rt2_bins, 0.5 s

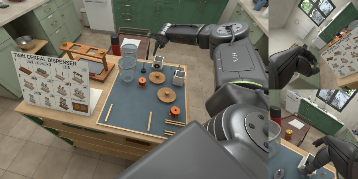R 627 -530 163, 16 13 -98, 65 -76 0, 80, tips 12 -7 104, 20 86 105, 5 85 105, -8 34 55, -18 33 50. L 571 329 456, 36 -11 -93, -79 50 -36, 16, tips 13 -25 105, 20 -53 105, 5 -54 106, -8 -34 55, -18 -33 50. Base. Head -33 52. Camera 117 -42 636, 52 -33 -79, -54 -84 0

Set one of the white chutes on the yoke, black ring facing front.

0 112 104 113 140 116 123 3 128 128 128 128 128 128 128 128 128 128 128 128 128 128 128 128 128 128 128 128 128 202 128 128 128 128 128 128 128 128 128 128 128 128 128 128 128 128 128 128 128 128
